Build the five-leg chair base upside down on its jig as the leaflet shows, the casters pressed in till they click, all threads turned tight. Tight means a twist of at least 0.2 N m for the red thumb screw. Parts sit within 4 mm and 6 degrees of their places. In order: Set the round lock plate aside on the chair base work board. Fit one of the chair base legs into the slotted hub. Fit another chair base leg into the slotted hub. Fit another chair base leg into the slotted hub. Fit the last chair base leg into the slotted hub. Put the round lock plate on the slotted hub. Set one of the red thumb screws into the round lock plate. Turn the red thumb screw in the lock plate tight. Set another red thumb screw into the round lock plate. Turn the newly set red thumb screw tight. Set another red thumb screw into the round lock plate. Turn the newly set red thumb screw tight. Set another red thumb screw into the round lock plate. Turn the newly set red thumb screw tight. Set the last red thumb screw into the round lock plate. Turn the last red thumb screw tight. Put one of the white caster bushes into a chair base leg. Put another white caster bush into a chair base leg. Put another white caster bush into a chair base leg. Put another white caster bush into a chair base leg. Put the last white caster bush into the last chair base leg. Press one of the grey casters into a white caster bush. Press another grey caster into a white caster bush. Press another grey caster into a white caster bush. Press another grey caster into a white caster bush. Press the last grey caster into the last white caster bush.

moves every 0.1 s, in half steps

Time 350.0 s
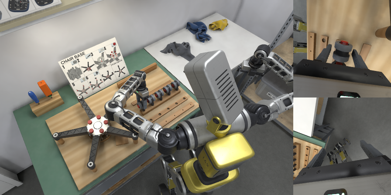C554 R645720435500600500595500470110e696692391 L492762419504594467445529578065e460699372

L500500500500500500460
L500500500500500500460
L500500500500500500460
L500500500500500500490
L500500500500500500490
L500500500500500500490
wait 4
L500492500
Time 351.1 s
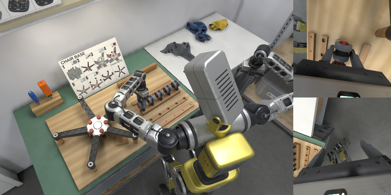C554 R645720435500600500595500470110e696692391 L492762419504594467445529578049e460699372

L500482500
L500468500
L496454500500502500500e495474493
L485440494500508498500e491470487
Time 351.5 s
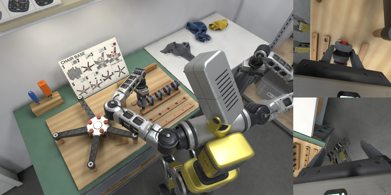C554 R645720435500600500595500470110e696692391 L491756419504595468445529578049e459696372

L469432486502514496500e485468476
L445436474506524497500
L422442463509536495500
L405450455509544495500
